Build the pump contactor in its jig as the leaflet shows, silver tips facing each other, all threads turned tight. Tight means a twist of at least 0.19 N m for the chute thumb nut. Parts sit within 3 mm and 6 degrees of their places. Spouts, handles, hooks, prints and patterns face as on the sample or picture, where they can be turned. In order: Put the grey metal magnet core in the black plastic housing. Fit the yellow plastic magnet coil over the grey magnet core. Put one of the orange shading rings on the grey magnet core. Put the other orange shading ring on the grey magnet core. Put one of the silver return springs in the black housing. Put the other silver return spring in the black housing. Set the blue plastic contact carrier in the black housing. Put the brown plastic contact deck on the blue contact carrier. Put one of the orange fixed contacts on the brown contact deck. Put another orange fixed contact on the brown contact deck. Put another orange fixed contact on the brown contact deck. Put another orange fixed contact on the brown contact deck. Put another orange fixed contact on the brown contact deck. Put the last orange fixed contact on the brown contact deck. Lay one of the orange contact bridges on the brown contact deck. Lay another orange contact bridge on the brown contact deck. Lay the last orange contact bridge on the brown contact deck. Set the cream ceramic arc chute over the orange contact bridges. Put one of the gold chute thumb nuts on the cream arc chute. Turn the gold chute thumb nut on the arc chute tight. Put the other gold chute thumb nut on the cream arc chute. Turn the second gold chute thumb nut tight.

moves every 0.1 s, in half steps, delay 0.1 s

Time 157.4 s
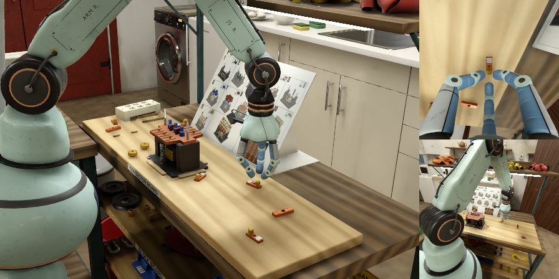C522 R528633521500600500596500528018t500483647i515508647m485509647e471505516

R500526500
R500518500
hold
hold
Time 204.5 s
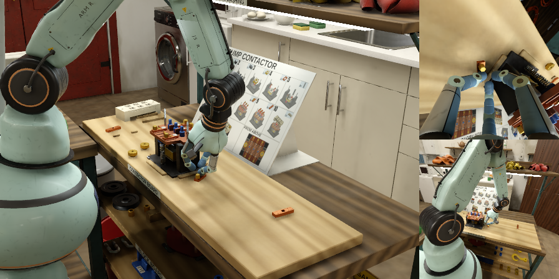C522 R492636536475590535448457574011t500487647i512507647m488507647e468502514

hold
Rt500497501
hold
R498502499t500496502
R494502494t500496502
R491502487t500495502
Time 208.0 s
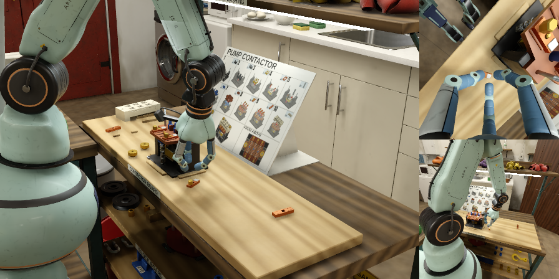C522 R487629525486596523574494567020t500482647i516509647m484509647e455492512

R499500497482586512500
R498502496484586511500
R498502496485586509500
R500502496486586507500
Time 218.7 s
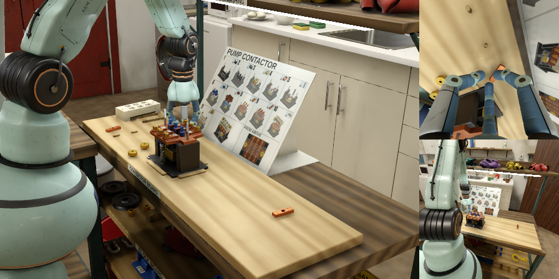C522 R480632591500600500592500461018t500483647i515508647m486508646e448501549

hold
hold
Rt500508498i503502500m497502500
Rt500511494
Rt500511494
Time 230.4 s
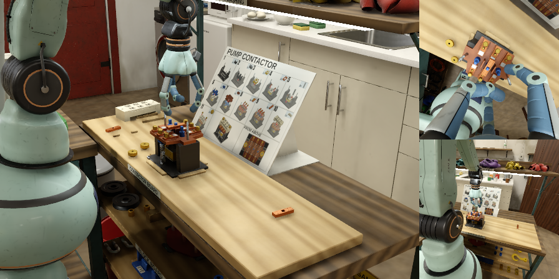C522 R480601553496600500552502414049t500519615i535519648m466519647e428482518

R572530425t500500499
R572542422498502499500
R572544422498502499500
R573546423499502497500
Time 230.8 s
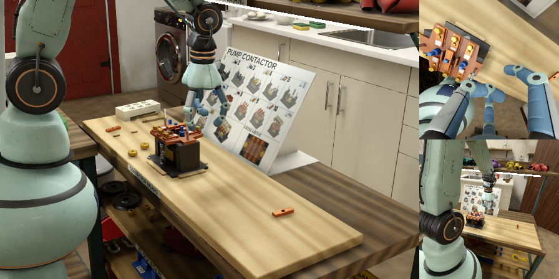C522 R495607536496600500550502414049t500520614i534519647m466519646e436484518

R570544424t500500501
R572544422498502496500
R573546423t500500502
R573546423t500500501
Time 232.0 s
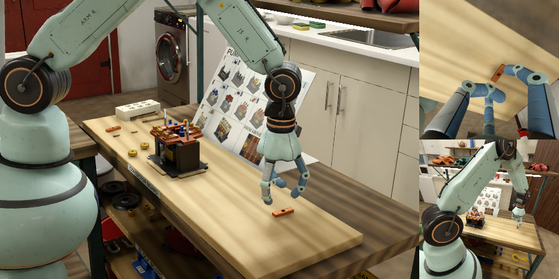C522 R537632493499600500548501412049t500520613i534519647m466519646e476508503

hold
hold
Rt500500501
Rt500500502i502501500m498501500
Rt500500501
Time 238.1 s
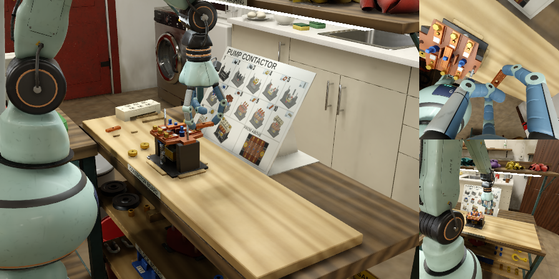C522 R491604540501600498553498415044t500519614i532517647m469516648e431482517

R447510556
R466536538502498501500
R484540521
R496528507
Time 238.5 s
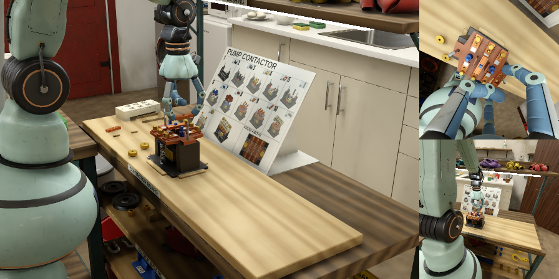C522 R479605551501600498554498416044t500520614i532517647m469517648e428482518

R498516499
hold
hold
R502498501
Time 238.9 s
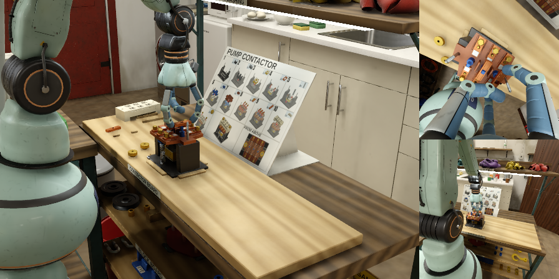C522 R478609552500600499555499416044t500519614i532517647m469517648e430483520

hold
hold
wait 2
R500502500499502502500
R499502497498502503500
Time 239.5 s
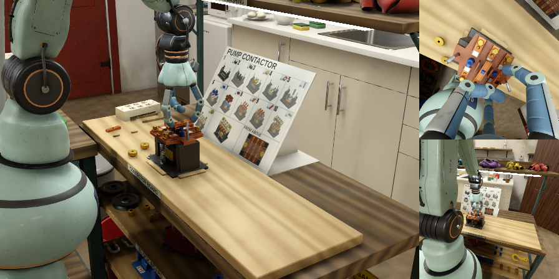C522 R479609552500600499555499416044t500520614i532517647m469517648e430483520

R499502497498502506500
R499504497498502506500
hold
hold
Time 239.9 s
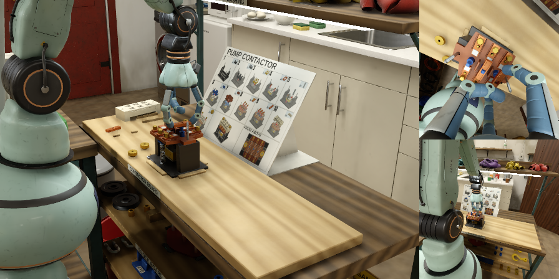C522 R478610552497600498553500415044t500519614i532517647m469517648e432483521

hold
R499502502
R499506502501502498500
R500508500
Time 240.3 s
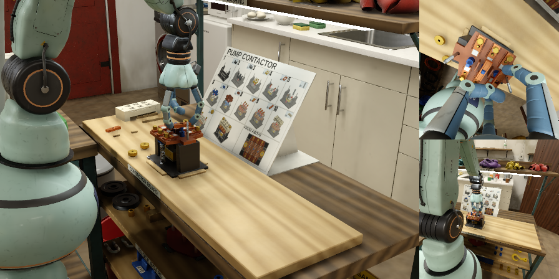C522 R478610552497600498553500415044t500520614i532517647m469517648e432483521

R500508500
R500510500
R500512500
R500510500
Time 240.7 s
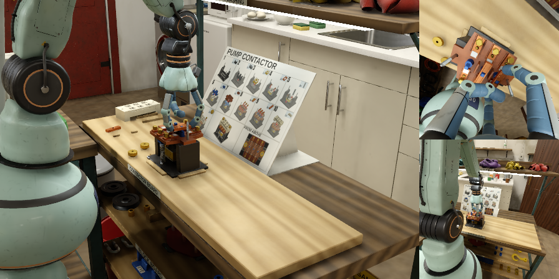C522 R478612552497600498552500415044t500519614i532517647m469517648e433484521

R500508500
R500506500
hold
hold
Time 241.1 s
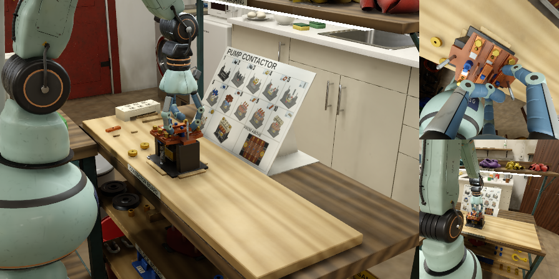C522 R478614552497600498552500415045t500520614i532517647m469517648e435484522

Rt500500504i502501500m496503500
Ri504502500m495503500
Ri505503500
Rt500501499i502501500m495502500
Rt500500498i501500500m494502500
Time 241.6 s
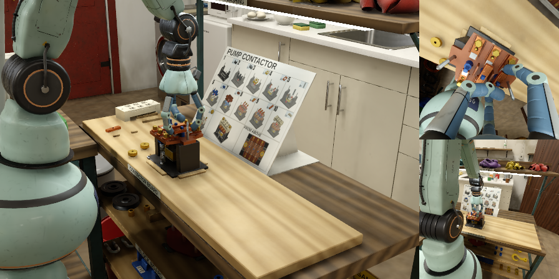C522 R478614552497600498553500415048t500519617i534519647m467519647e435484522

Ri500499501m493502501
Ri500499501
Ri500499501m495501501
Rt500500499
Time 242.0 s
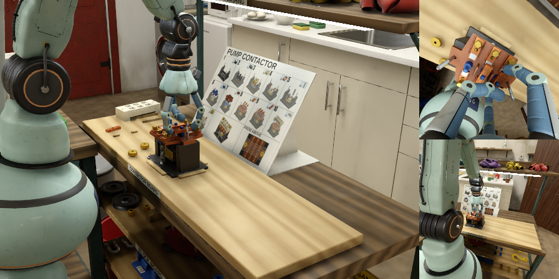C522 R478614552497600498552500415048t500519616i533518648m466519647e435484522

Rt500499500i502499500m496500501
hold
Rt500500499i503500499m497500501
R500498500i503500499m497501501
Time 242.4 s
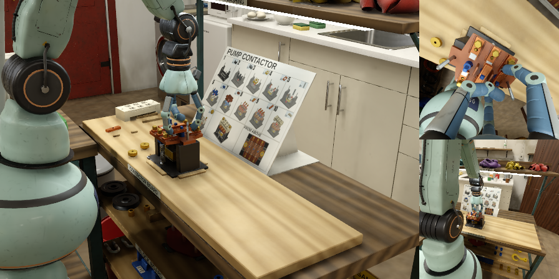C522 R478614552497600498552500415047t500519615i533517648m466518648e435484522

R500488500i503501499
R497474501t500500499m497502500
R495452504t500500499i501502500m500501499
R489436514500498500500i499501500
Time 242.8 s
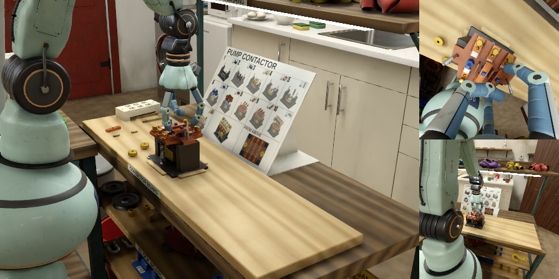C522 R478610552497600498553500415051t500519614i535518647m463520648e433483521

R468444539502496501500i499501500m502500499
R444468564502494501500
R431502577500492500500t500500501m501500499
R428526582500492500500
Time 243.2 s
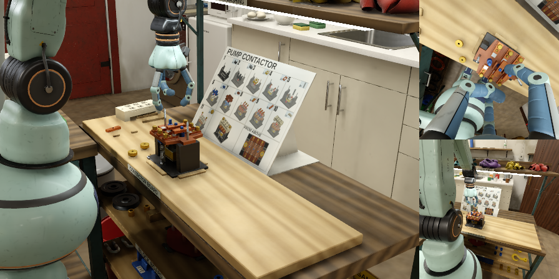C522 R469600562498600498556500417050t500519613i535519647m465520647e424481517

R428538582502492501500t500501502
R428540582502492501500
R428540582502492501500t500500499
R428540582504492500500t500499500
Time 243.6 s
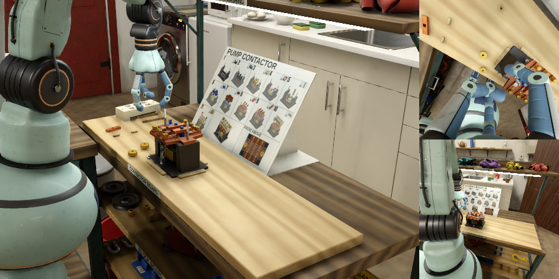C522 R454608579499600498561499420050t500520615i535519647m466520647e427483525

R426540581504492500500
R426540581502492501500t500499499
R428540582502494501500t500500499
R428540582503494499500t500500498
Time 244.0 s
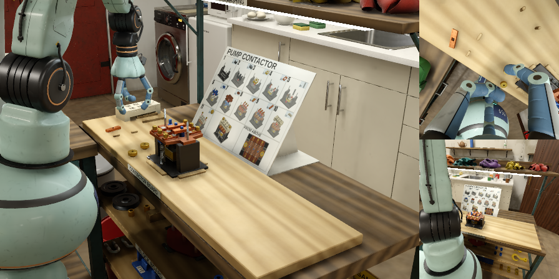C522 R438616597499600499565499424049t500519614i535519647m466520647e427487540

R428542582503492499500
R430542579502492501500
R438544570502494501500
R452544552502494501500t500501501
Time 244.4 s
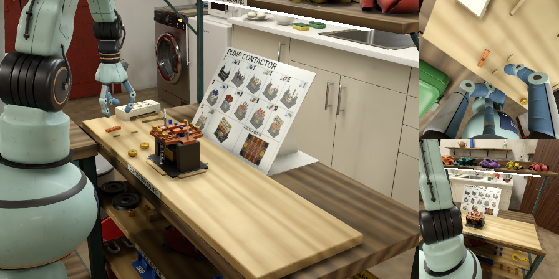C522 R423624614500600499569499428049t500519612i535519647m466520647e423495556

R470538531
R487528513t500501502
R497516505t500500502
Rt500500501
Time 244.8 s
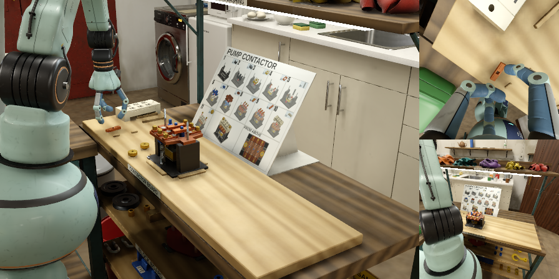C522 R417632620500600499571500429050t500520614i535519647m466520647e420502565

Rt500499499
Rt500499500
Rt500499500i501501500m498501500
Rt500500499
Rm499501500
hold
Rt500500499
hold
Rt500500501
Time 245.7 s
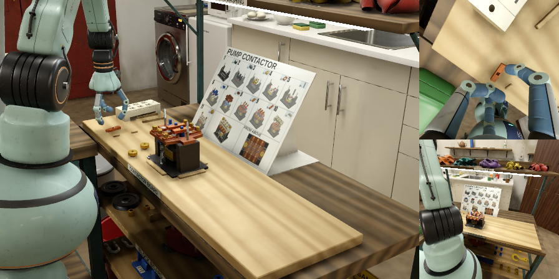C522 R418632620499600500571500429051t500519613i535520647m465521646e420502566

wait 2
Rt500500501
hold
Rt500500499
hold
R500502500
R503510502501498498500t500500499
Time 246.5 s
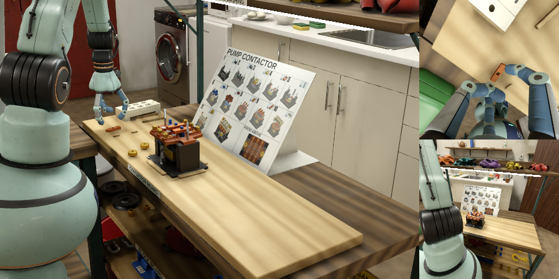C522 R418632620499600500571500429051t500519613i535520647m465521646e420502566

R505520503501496498500t500500499
R503528502
R503530502500498500500
R503524499
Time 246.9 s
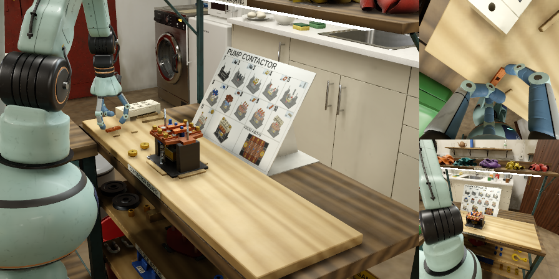C522 R418637621500600500572500431051t500519612i535520647m465521646e421504568

R501516498t500500501
R500508500
Rt500500501
Rt500500501i501501500
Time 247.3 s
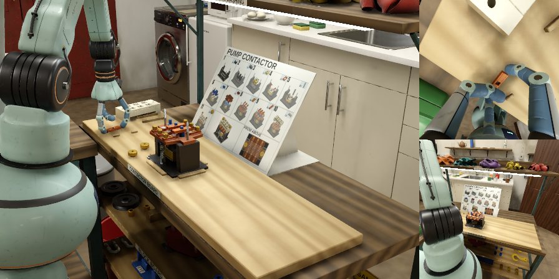C522 R419639621500600500572500431052t500520613i535520647m464521646e421506570

Rt500500502
Rt500500501m499500501
Rt500500499i502502500
Rt500499499
R500500500i501500500
Rt500500499i499499500
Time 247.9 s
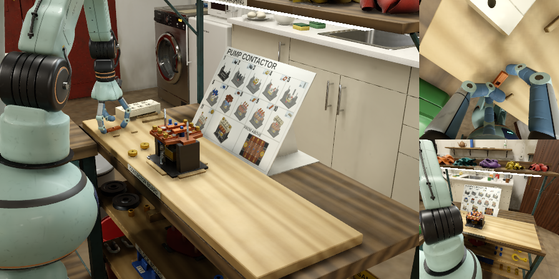C522 R419639621500600500572500431053t500519614i537522646m464521647e421506570

R500500500t500501498m498500500
hold
Rm498500499
Rt500500501m499500499
Ri496497500m506497499
Ri496498501m504499501
Rt500500501
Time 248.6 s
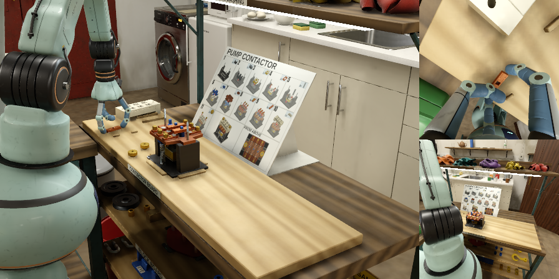C522 R419639621500600500572500431052t500520613i535520647m464520646e421506570

Rt500500502i496498501m503499501
Ri495497500m504498500
Rt500500502m505497500
Rt500500502m505497499
Rt500500501
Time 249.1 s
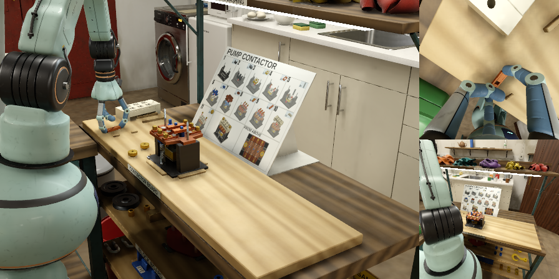C522 R419639621500600500572500431045t500520616i531518648m468518647e421506570

Rt500500499
Rt500499499m504500500
hold
Rt500500499
Rt500501498
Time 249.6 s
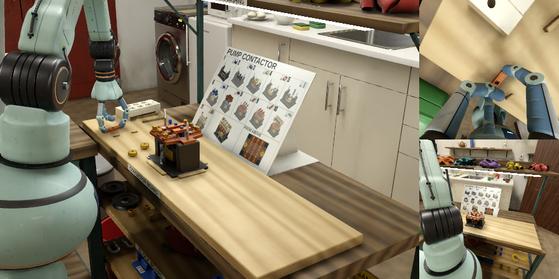C522 R419639621500600500572500431044t500519615i532517648m469517647e421506570

R500500500
R500490500
R501476498502498501500
R508458491502488501500
R519446479500474500500
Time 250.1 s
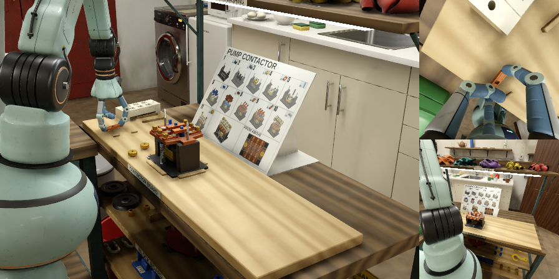C522 R419637621500600501573501431045t500520613i532517648m469517648e421505568

R533448464498452499500
R544456450498432499500
R553462439500418500500
R560464434501410498500
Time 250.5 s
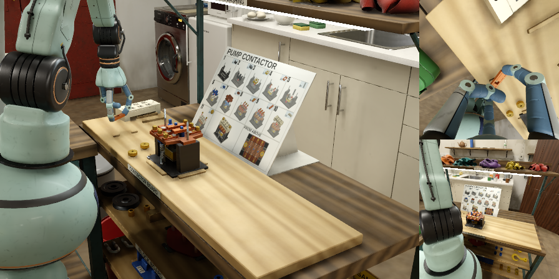C522 R425626613500600500591500460045t500520613i532517648m469517648e424497558

R562464430499408497500
R563464429497406498500
R562464430498406499500
R562464430498406499500
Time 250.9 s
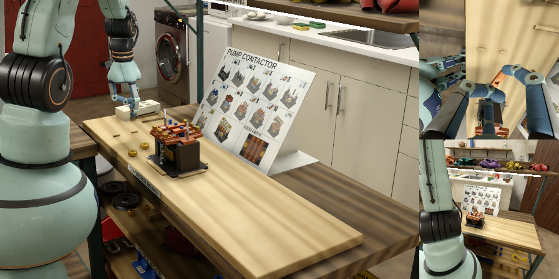C522 R438618598500600501596500526045t500520613i532517648m469517648e427489543

R562464430498406499500
R562464430498406499500
R563464431499406497500
R562464430498406496500
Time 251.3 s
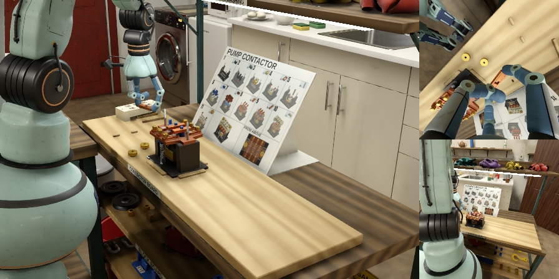C522 R452610583499600501557499582045t500520613i532517648m469517648e427484529

R562464430497406498500
R561464432497408498500
R560472436498412499500
R553484444498422499500
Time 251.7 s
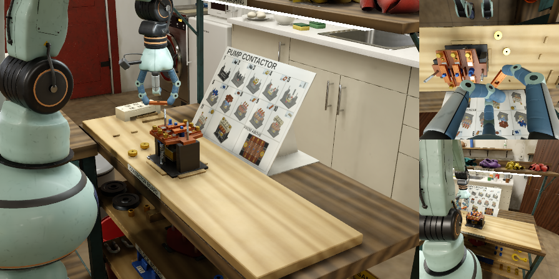C522 R465603568500600501490499600045t500520613i532517648m469517648e424481519

R539514458498442499500
R526542474498462499500
R513546487498480499500
R505532496
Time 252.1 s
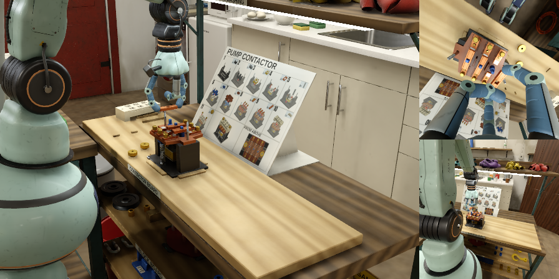C522 R474605558499600501448499585045t500520613i532517648m469517648e427482519

R500516500
hold
hold
hold
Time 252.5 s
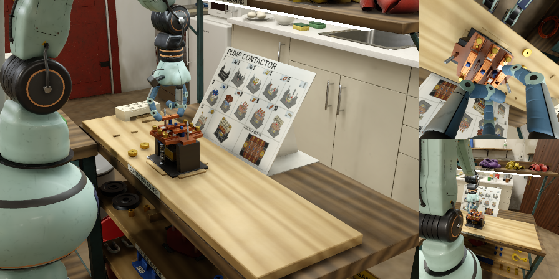C522 R474610558499600500445500584045t500520613i532517648m469517648e430483521

hold
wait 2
R500500500497498501500
R500500500495496504500
R502500501
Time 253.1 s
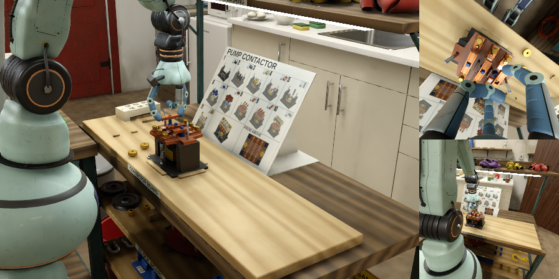C522 R474609558499600499445500583045t500520613i532517648m469517648e430483521

hold
hold
hold
R500504500499500502500
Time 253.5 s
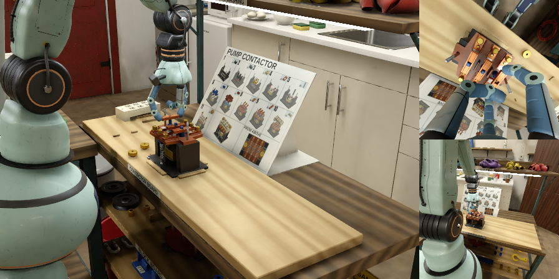C522 R475610558498600498444501583045t500520613i532517648m469517648e431483522

R500506500
R500508500
R500510500
R498512499
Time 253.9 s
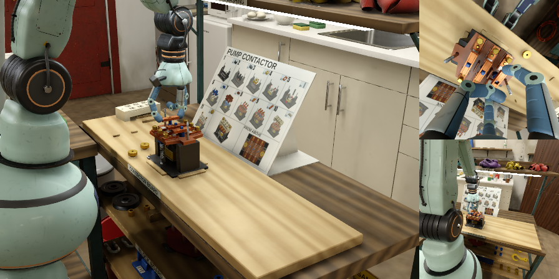C522 R475611558497600497444501583045t500520613i532517648m469517648e432484523

R498512499
R500510500t500500505
R500508500
R500506500t500500504
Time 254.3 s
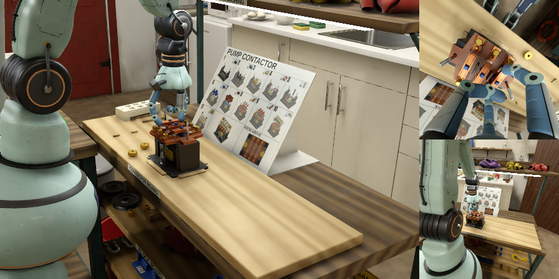C522 R475613558497600497444501583045t500520614i531517648m469517648e434484524

Rt500500499
Rt500500499
hold
hold
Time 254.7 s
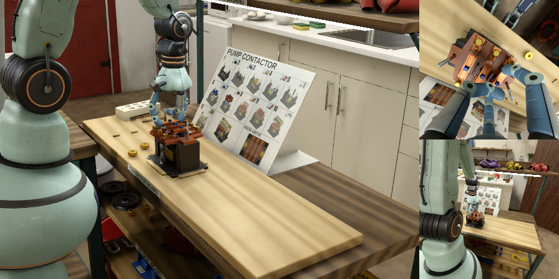C522 R475614558497600497444501583045t500520617i531517648m469517648e434484524

hold
Rt500498500i503502500m497502500
Ri505503500m495503500
Rt500499500
Rt500500498i503501500m495503500
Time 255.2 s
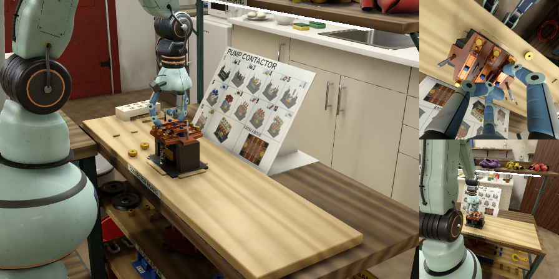C522 R475614558497600497444501583046t500518617i533518648m467518647e434484524

Rt500501498m496502501
Rt500501498i502500501m497501501
R500500500t500501498i501499501m499500501
Rt500501499m499499501
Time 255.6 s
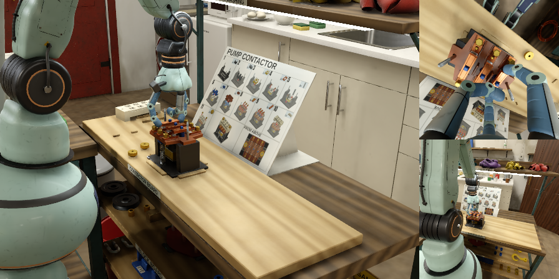C522 R475614558497600497444501583048t500519615i533518648m466519648e434484524

Ri500498501m500498501
Rt500500501m501497501
Rt500500501i500499499m501497500
Ri500500499
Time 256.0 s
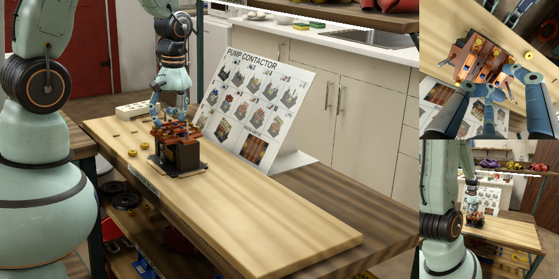C522 R475614558497600498444501583047t500520615i533516649m467518649e434484524

Rt500500499i500501499m501498499
R500496500t500499500m500500499
R500490500t500499500i500501500m500502499
R500488500t500499499
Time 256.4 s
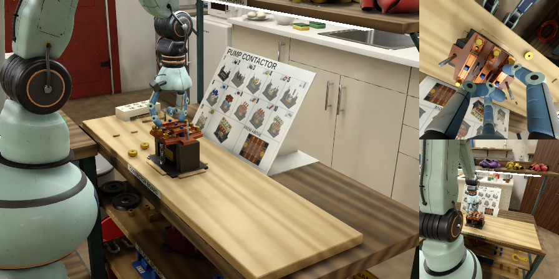C522 R475613558497600497444501583046t500519615i533517648m467516648e434484524

R500490500m500501500
R500494500t500501498i500501500m499501500
Ri501502499m499501500
Rt500501500
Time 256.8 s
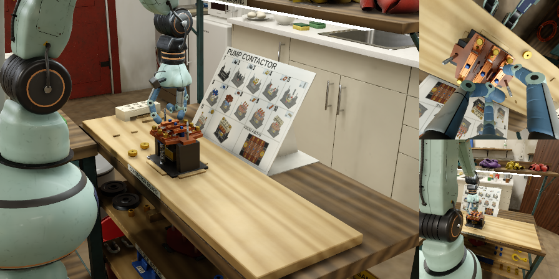C522 R475611558497600497444501583047t500520613i533518648m467518647e432484523

Rm499501499
R500498500t500488515i491495499m509495499
R499490502t500453532i501501500m499501500
R500478504t500432530i513508500m487508500
R495470516502498501500t500438517i520512500m480512500
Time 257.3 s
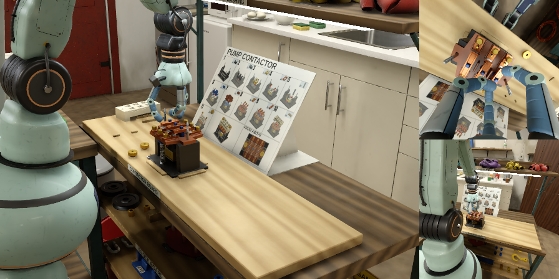C522 R474610558497600497444501583036t500493638i531518647m469517647e432483522

R489466528t500466504
R483476541t500487499
R480490549
R479502551500498500500
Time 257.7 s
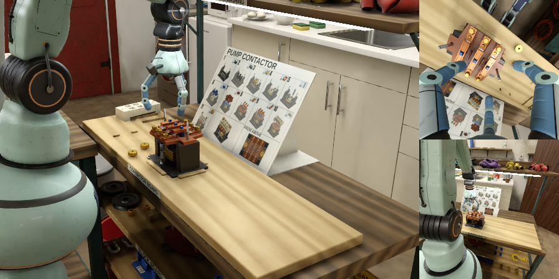C522 R472604565497600498443500582095t500445647i549528647m451528647e429482521

R479508551t500498500
R480512549
R480512549503498499500
R480512549
